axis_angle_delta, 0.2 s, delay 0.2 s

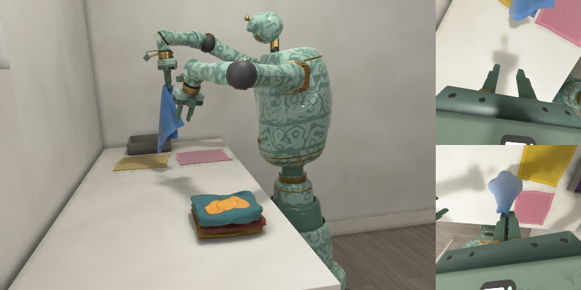R 529 -127 1193, -1 -3 -100, 34 -94 2, 4. L 484 93 1074, 27 -39 -88, -93 -32 -15, 35. Base. Camera 548 1587 1282, -13 -97 -22, -99 14 -6

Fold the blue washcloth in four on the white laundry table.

right position: -0.1 0.2 0.0; rotation: 0.00 -0.03 -1.00 14.7; gripper: 0.0
left position: 0.2 -1.8 -0.1; rotation: -0.88 -0.24 0.40 7.2
base: 0.0 0.0 0.0
